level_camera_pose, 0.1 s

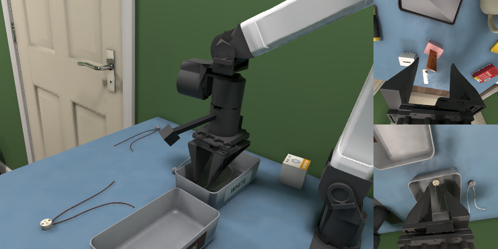R 55 313 467, -1 100 0, -76 -1 65, 30. L -320 229 63, -3 100 3, -56 0 -83, 75. Camera 356, 3 40 92, 100 -7 0
R514578367499600500424499565030 L420557266497600503444500417075

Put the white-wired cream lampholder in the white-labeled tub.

R514569367499600501424499565062
